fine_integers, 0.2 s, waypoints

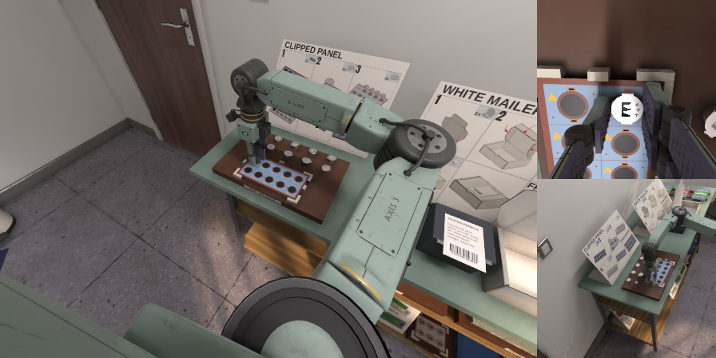R 664 235 52, 0 0 -100, 99 -14 0, 27. Base. Camera 228 27 517, 60 23 -77, 35 -94 0
66445,23527,5197,-23717,-20590,50,2655,0,0,0

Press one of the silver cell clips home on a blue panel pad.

66436,23556,5074,-23749,-20552,52,3960,-10,-1,-1
